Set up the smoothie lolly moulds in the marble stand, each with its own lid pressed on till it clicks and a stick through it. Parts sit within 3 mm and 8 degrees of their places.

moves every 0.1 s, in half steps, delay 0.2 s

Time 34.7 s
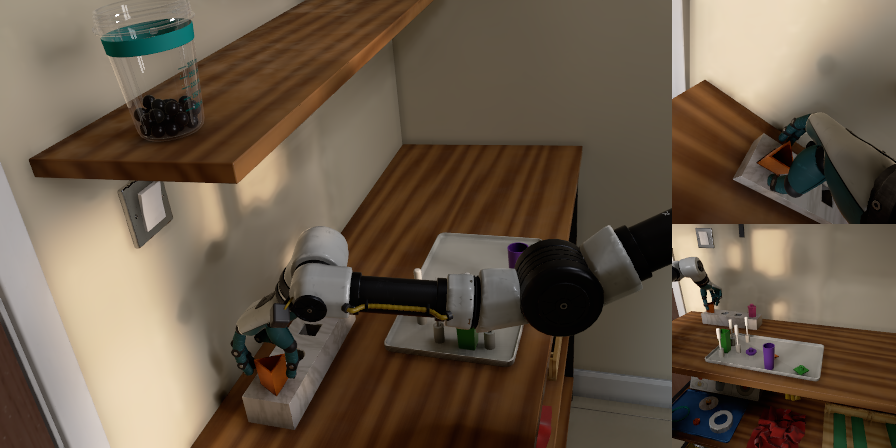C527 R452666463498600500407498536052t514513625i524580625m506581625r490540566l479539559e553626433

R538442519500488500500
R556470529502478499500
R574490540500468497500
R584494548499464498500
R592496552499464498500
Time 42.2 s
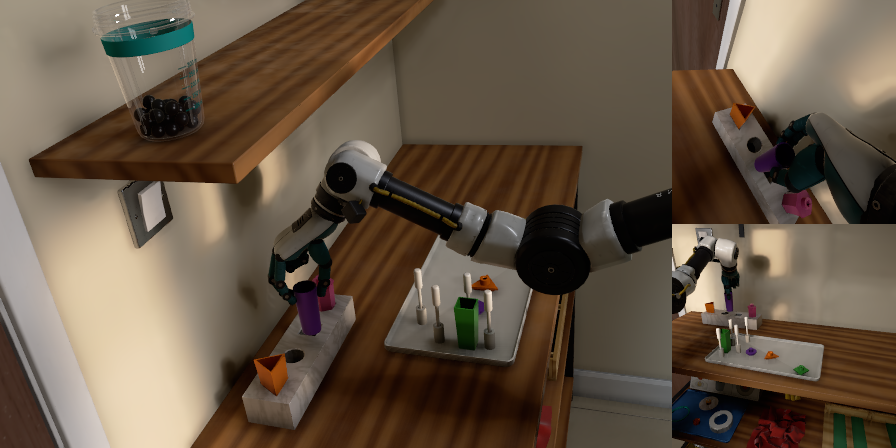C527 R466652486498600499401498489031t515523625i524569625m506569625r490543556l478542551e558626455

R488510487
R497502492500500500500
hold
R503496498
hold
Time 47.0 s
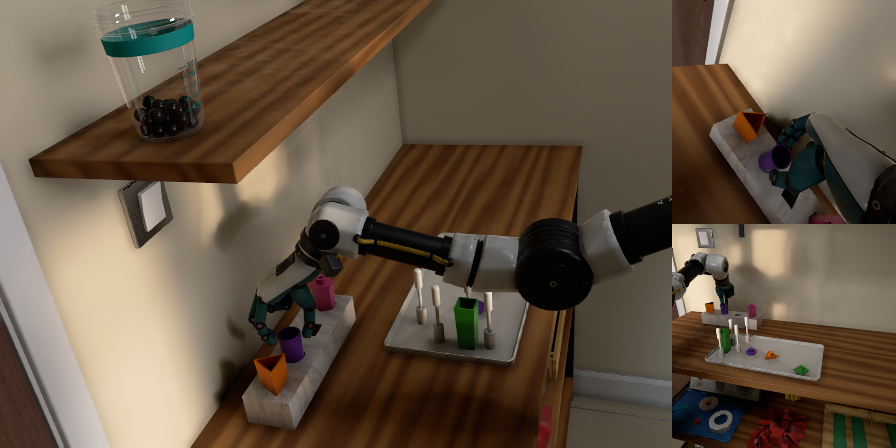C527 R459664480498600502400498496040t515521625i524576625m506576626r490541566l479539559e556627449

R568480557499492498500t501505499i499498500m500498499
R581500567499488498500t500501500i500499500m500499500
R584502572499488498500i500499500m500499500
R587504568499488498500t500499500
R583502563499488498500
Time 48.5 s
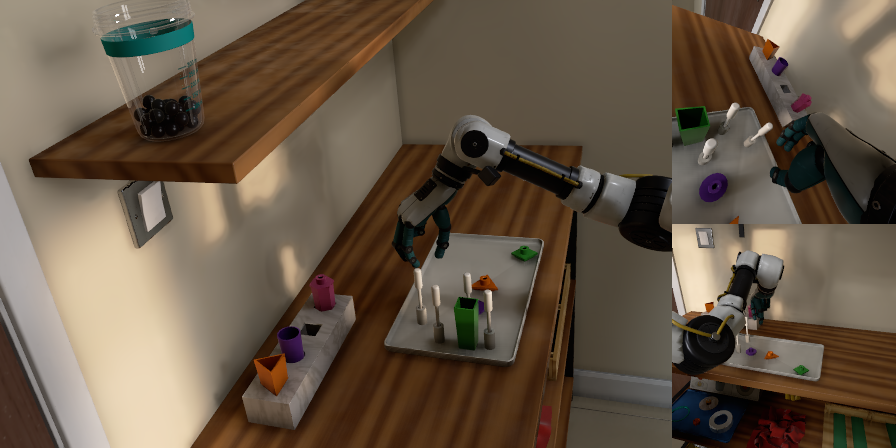C527 R524662523499600501405500470032t515523624i524571625m506570625r490541566l479539559e615636497

R593518529497490500500
R575538522499494498500
R549550514
R522548506
R506532501
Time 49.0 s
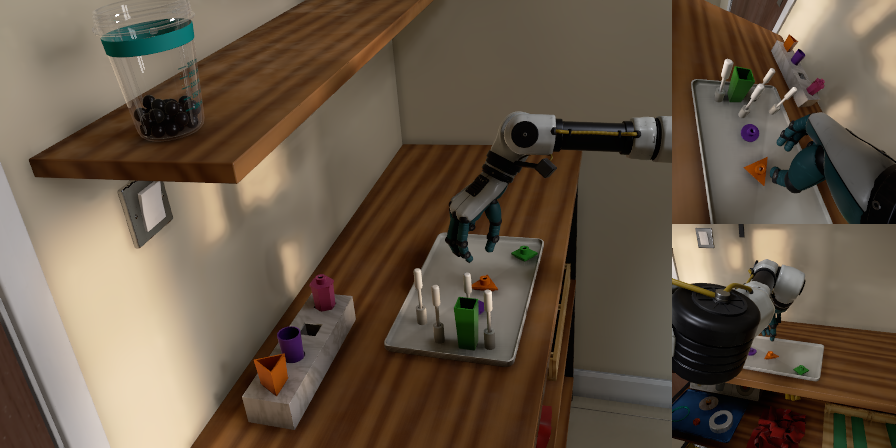C527 R545670530500600500407500463032t515523624i524571625m506570625r490541566l479539559e639616507

R500514497
hold
hold
hold
R499512498
R499526498t500505500i500495500m500495500
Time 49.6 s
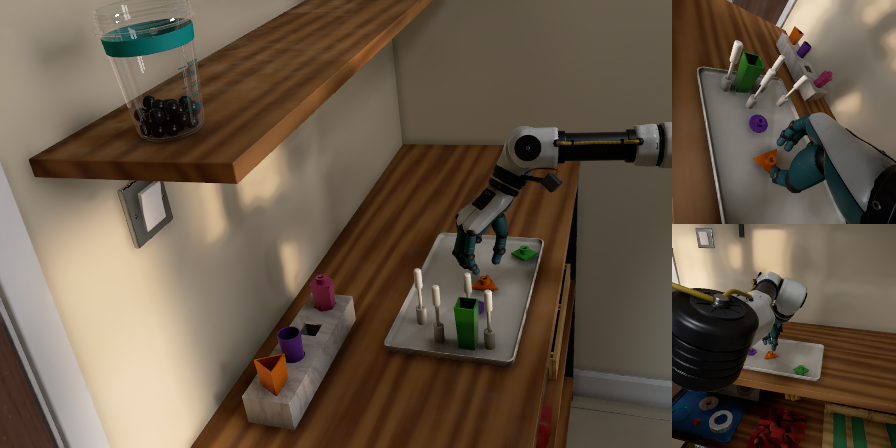C527 R546674531500600500407500463032t515523624i524571625m506570625r490541566l479539559e639619506

R500534497498498501500
R502528499t500505500i500495500m500495500
R500516497501500502500t500504500i500494500m500495500
Rt500504500i500495500m500495500
Rt500504500i500494500m500495500
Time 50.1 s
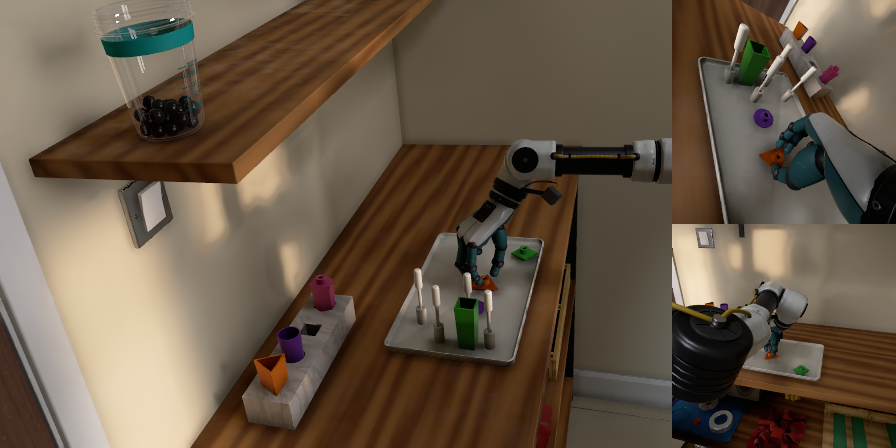C527 R546681531500600499407500463022t515528624i524565626m506565625r490541566l479539559e637625504

Rt500504500i500494500m500495500
Rt500504500i500494500m500495500
Rt499500500i500499500m500495500
Rt500505499i499497499m500498499
R502496499t501512496i498494497m500496497r500500498l500500498
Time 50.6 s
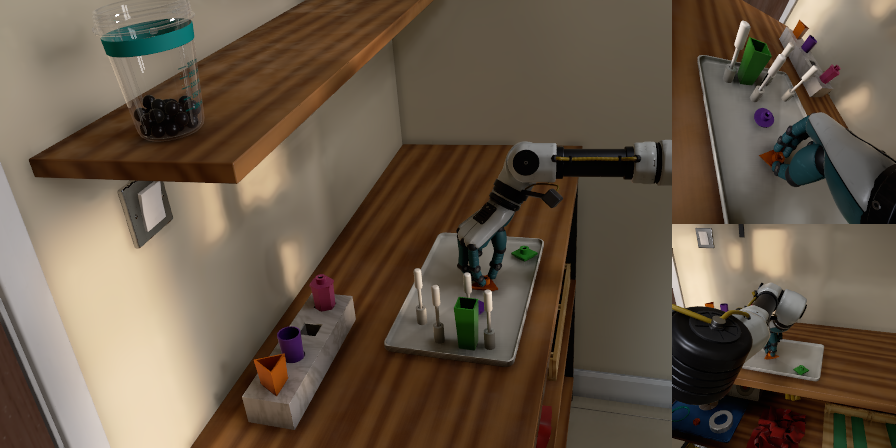C527 R546681531499600500407500463011t515532625i524558626m506558626r490541566l479539559e637625504

R502484499t502517494i498492497m500495496r500500497
R500468497t501513496i499494498m500496498l501500497
R499460496m500495498r500500497
R500462497i499493498r500500497l501501497
R500476497m499494497
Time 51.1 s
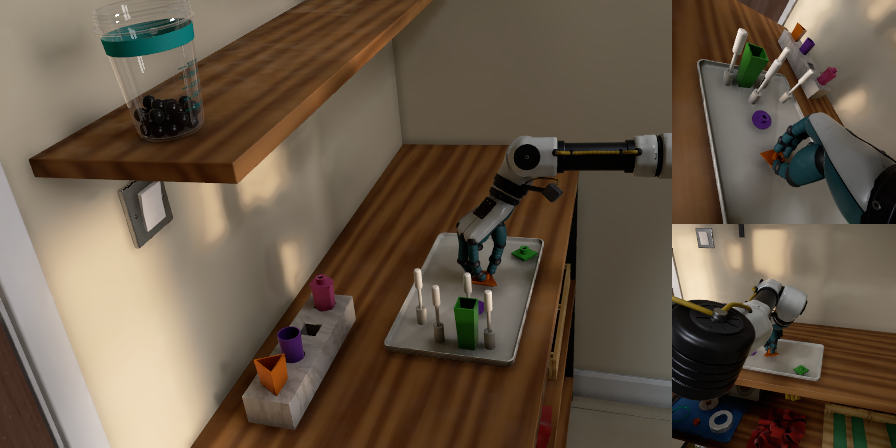C527 R546678531500600500407500463009t515534624i524558626m506558625r491541563l479539557e638623505

Rt501512496r499500497l500500498
Ri498493497l500500498
Rt501513496r500501497l500500498
hold
Rr500501498l500501499
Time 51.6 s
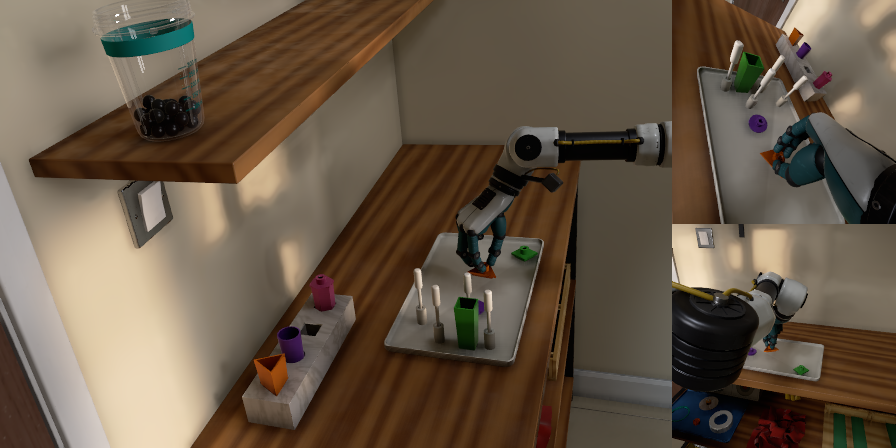C527 R546674531500600500407500463008t515534624i524557625m506558625r490540559l479540553e639619506

Rt501514496i498493498m500494498r499501498l500501499
R499496498t501514495
Ri498492497m500493497r500501499l500501499
Rr500501499
Rt500514495
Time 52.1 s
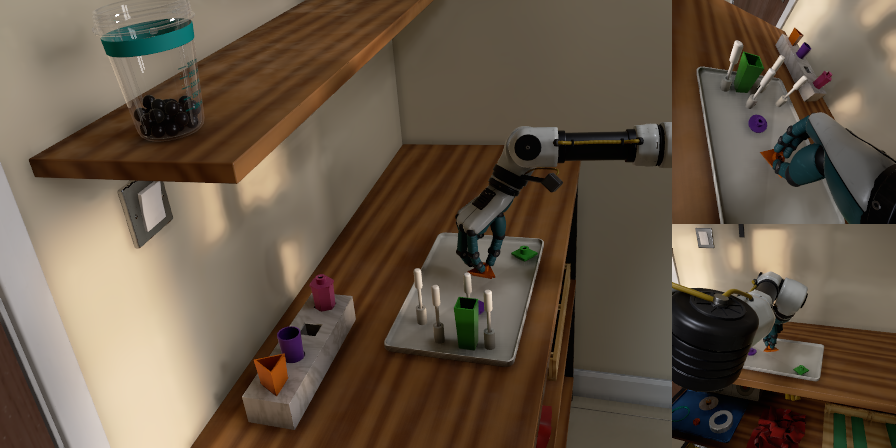C527 R546674531500600500407500463008t516535624i524558626m506558625r490542556l479541551e639619506

hold
R500486497t501515495
R500466497
R498438497
R495412496
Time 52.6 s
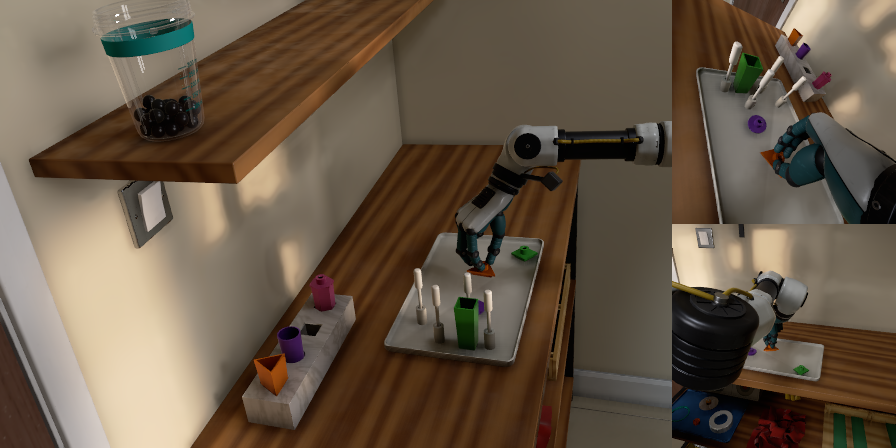C527 R546673531500600500407500463008t515534624i524557625m506558625r490543556l478542551e639618506

R479408491500502500500
R454424484499504498500
R431450476499508498500
R410472471500510500500
R398488468500510500500
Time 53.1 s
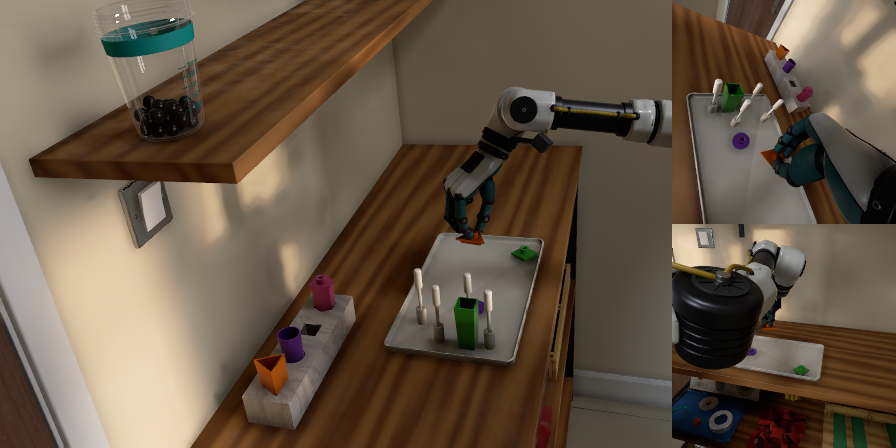C527 R540654529500600500406500465008t515534624i524557625m506558625r490543556l478542551e636613508

R391496465499510498500
R389498462502512499500
R389498457502512499500
R394498453502510499500
R397496446502510499500
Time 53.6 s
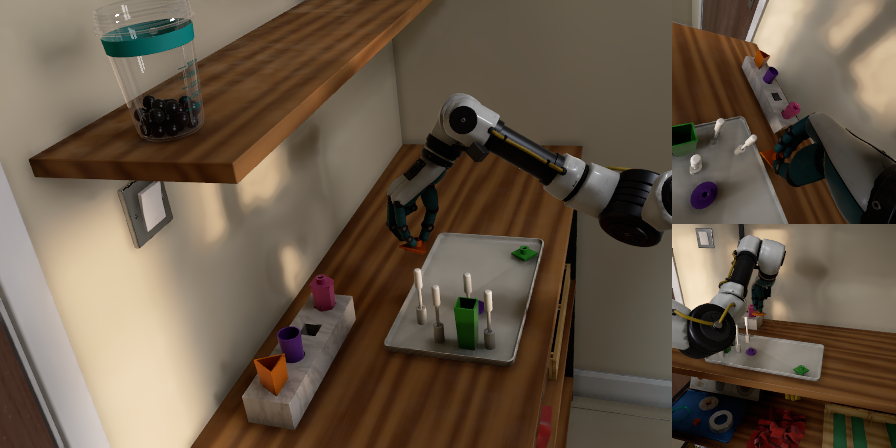C527 R510652520501600499403500475008t515534624i524557625m506558625r490543556l478542551e594636489

R402498440503512500500
R405498433501512502500
R410500427501512502500
R415498421502512499500
R421498414502512499500
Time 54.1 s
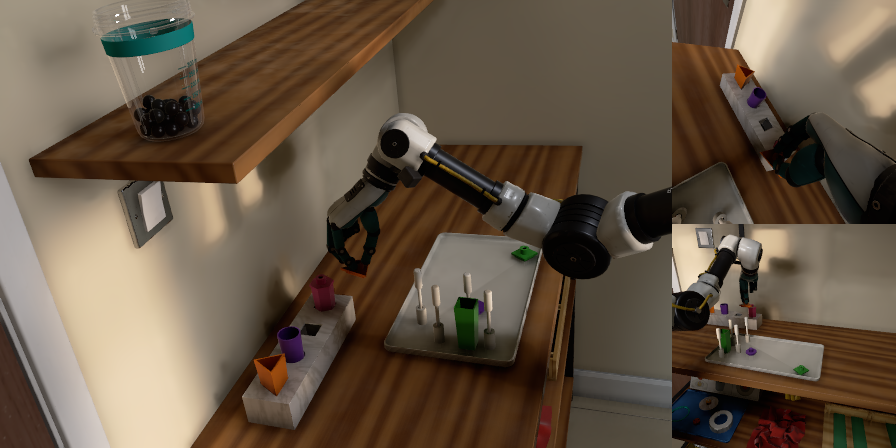C527 R485652504501600498401500485008t515534624i524557625m506558625r490543556l478542551e570632471

R424496409501512502500t500515495
R432498406501510502500
R435498404500510500500
R436498405500512500500
R438498407500512500500
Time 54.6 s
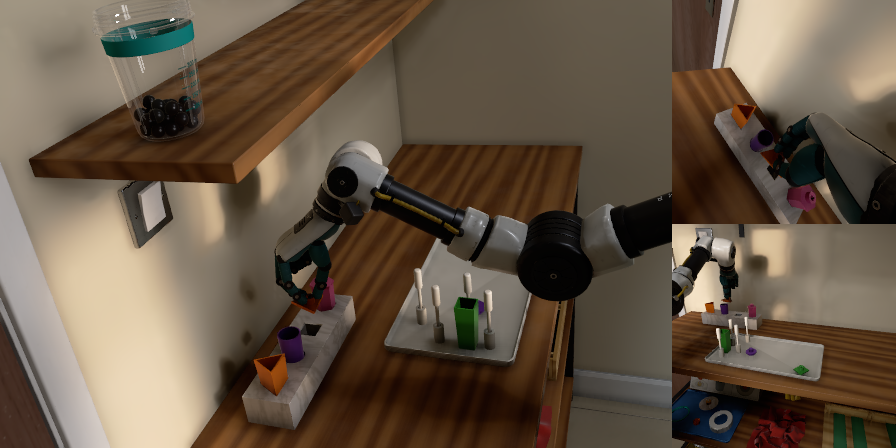C527 R467652484501600499400501494008t515535624i524557625m506558625r490543556l478542551e559628455

R445502417502512499500
R459508436
R476514460501502502500
R493510483
R500504493
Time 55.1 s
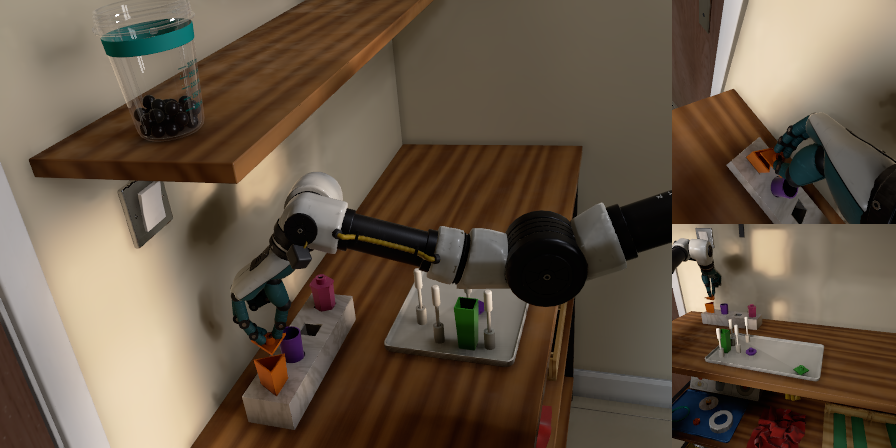C527 R453653464502600499400502502008t515535624i524557625m506558625r490543556l478542551e551619440

hold
hold
hold
R502506496501504502500
R502516496503508500500
R502518496
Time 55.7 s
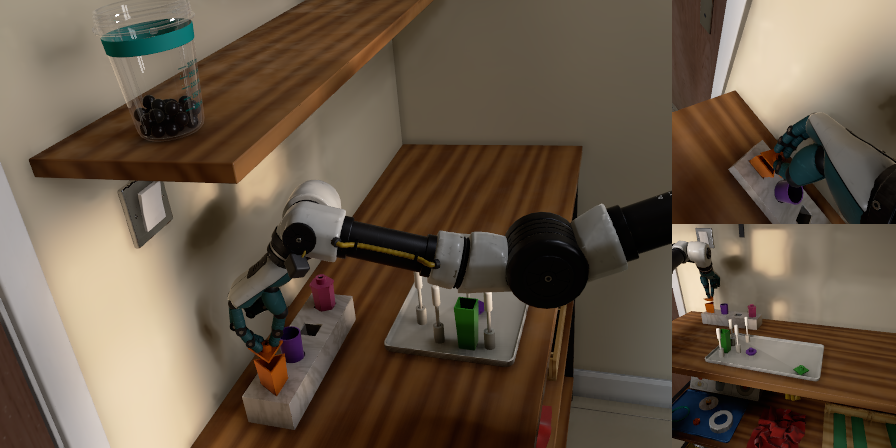C527 R453655463501600499400501502008t515535624i524557625m506558625r490543556l478542551e550619439

R502512499
R503514498
R503516498
R502516496
R503520498
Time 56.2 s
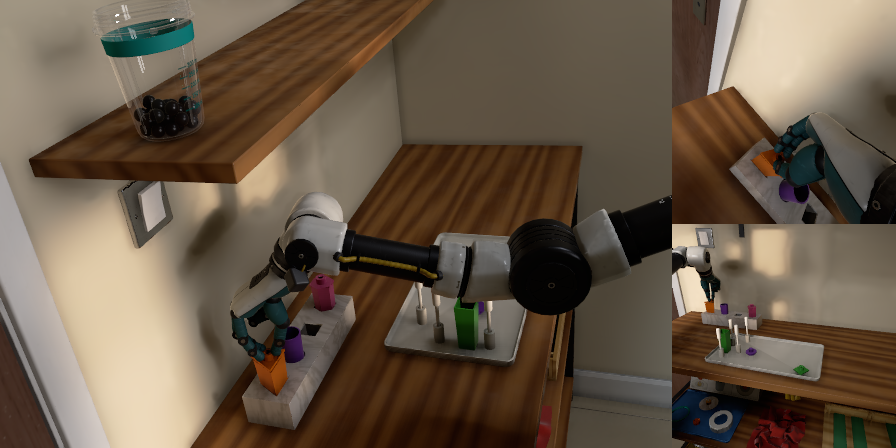C527 R453660463501600500400501506008t515534624i524557625m506558625r490543556l478542551e551621438

R503520498
R503516498
R503504498
R505490496
R503478498
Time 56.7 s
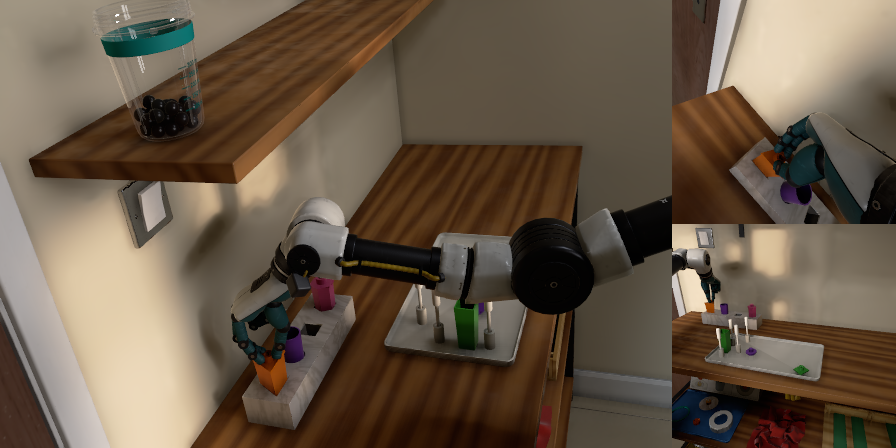C527 R452661463500600500400500506008t514534624i523557625m506557624r490543556l478542551e551621438

R503470498
R502472496
R504486495
hold
hold
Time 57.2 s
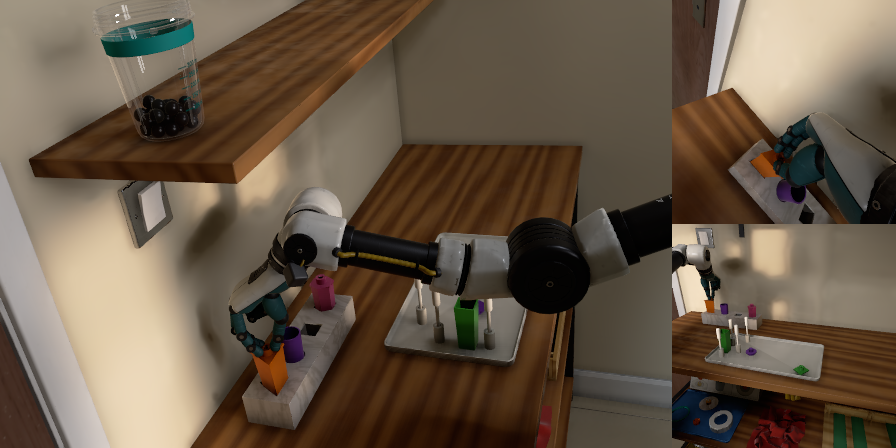C527 R452657463501600500400501506008t514534624i524557625m506557625r490543556l478542551e551620438

R502504499
R503510498
R505514496
R502512496t501512496i499494498m500495498
R502508496t500504499i500498499m500498499
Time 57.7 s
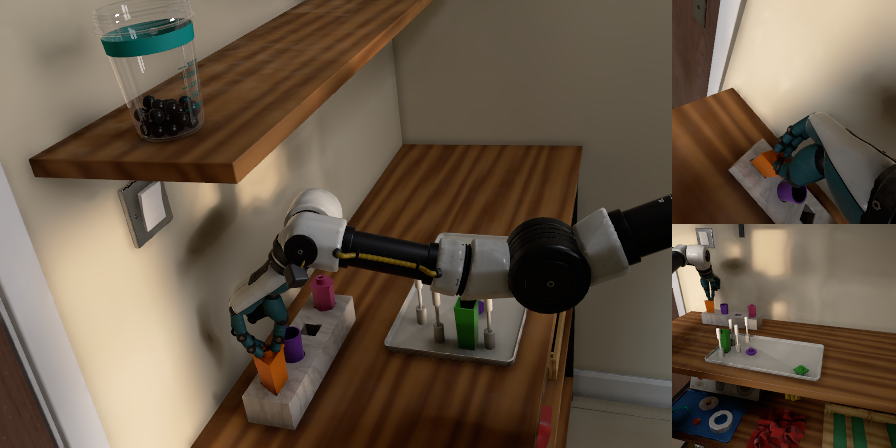C527 R453658463501600500400501506008t514534624i524557625m506557625r490543556l478542551e551621438

Rt500499500i500501500m500501500
Rt500497500i500503500m500503500
Rt500495500i500505500m500505500
Rt500489500i500513500m500513500r500500503l500499504
Rt501492500i500511500r500499503l500499503
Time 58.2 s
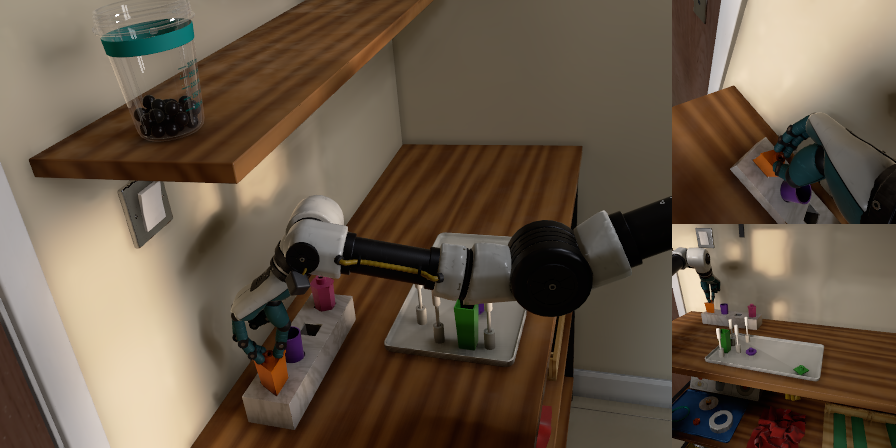C527 R453660463501600500400501506012t514532624i524559625m506559625r490543556l478542551e551621438

Ri500507500m501507500r500498507l501498506
Rr500499504l500499503
Rl500500503
Rr500500502l500500502
hold
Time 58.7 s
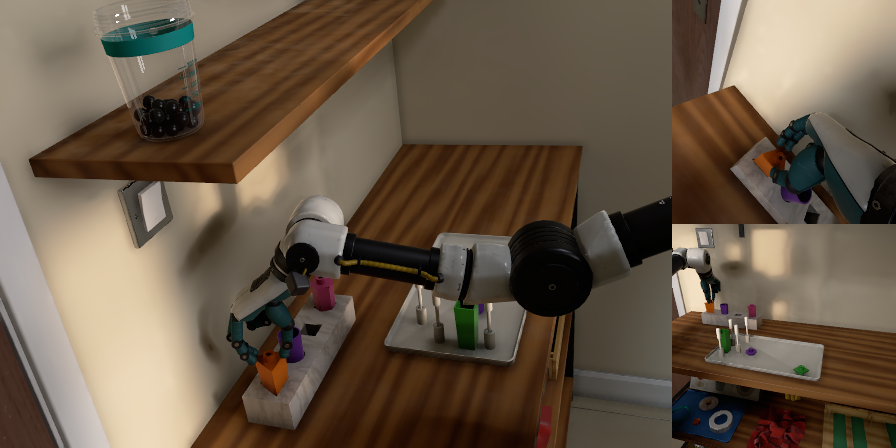C527 R453660463501600500400501506033t515523624i524570625m507571625r490541562l478540557e551622438

Rr500500502
Rr500500502l501500501
Rr500500502
R502494499t500503500i500497500m500497500r500499502l501500501
R502478499t500504500i500499500m500499500r500499501
R507462500t500503500i500498500m500498500
R531460509500504500500t500505499i499498500m500498500r500500499
R561472523500508500500t500499500i500501500m500501500r500501500
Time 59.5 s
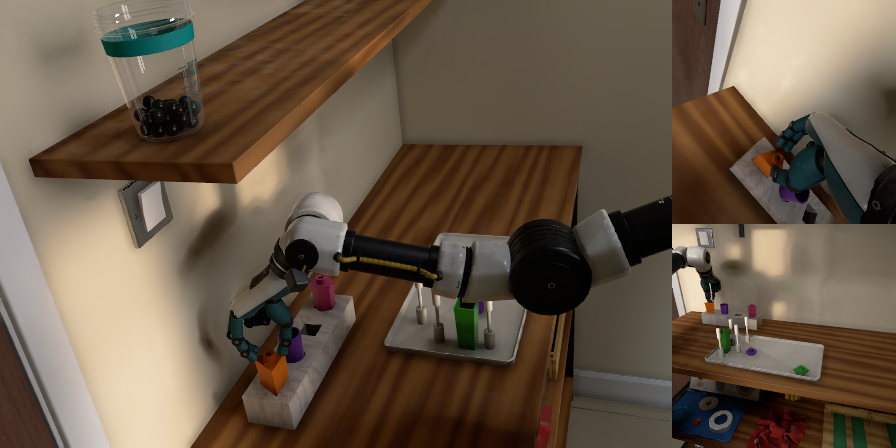C527 R453658463501600500400501506028t515525624i524569625m507569625r490540566l479539559e551621438

R583484536500512500500t500505499i500498500m500498500r500500499l500500499
R595490542500514500500t500498501i500500501m500500501r500500501l500499500
R602496545500516500500
R602496545502516499500l500500501
R602496545500516497500
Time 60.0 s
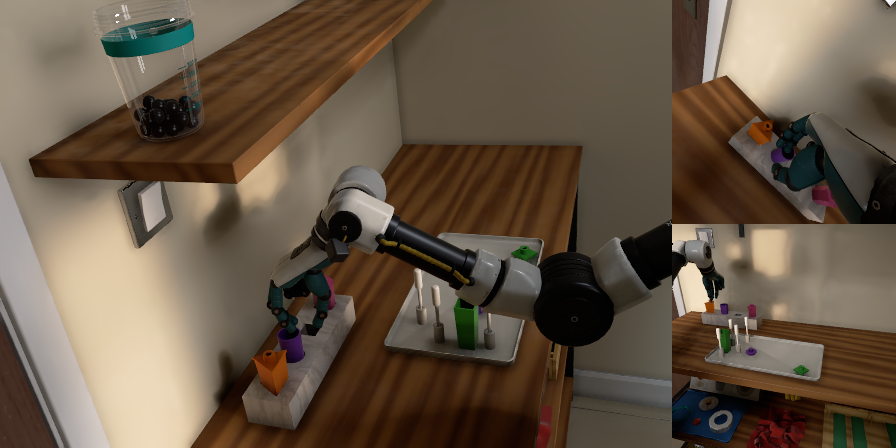C527 R473653472500600500401500516026t515527624i524568626m507568626r490540566l479539559e562639441

R602496545499516498500
R601496543500514500500
R602496545502514499500
R602496545500514497500
R602496545499516498500
